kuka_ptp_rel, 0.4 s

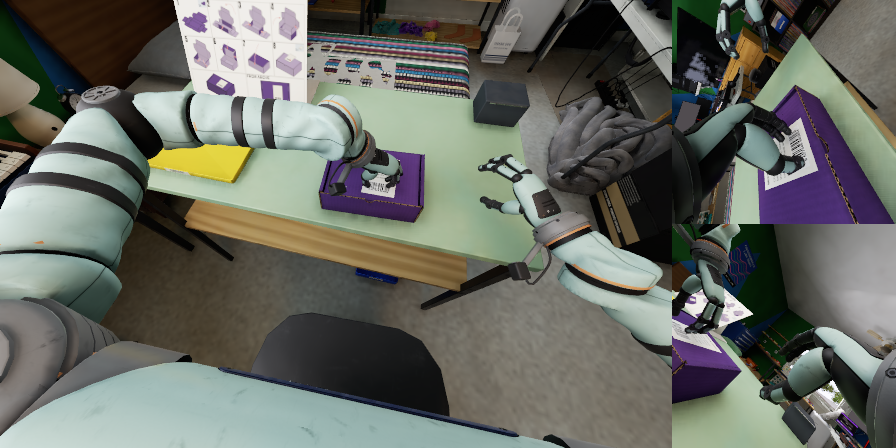R joints 4 67 -12 137 -1 -24 74, 462 -211 154, 67 38 -64, 56 31 77, 50, tips 13 8 105, 18 71 106, 3 71 105. L joints 86 46 -75 110 81 -57 25, 483 -15 95, 21 5 -98, -24 97 -1, 34, tips 13 -16 105, 19 -63 106, 4 -62 106. Torso joints 200. Base. Head 10 52. Camera 157 12 501, 45 11 -88, 17 -98 -3

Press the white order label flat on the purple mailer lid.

R: PTP_REL {A1 -0.04, A2 -0.04, A3 0.00, A4 -0.10, A5 -0.06, A6 0.13, A7 -0.02}
R: GRIP(50.3)
L: PTP_REL {A1 -0.47, A2 12.63, A3 2.73, A4 4.25, A5 10.38, A6 1.71, A7 -11.15}
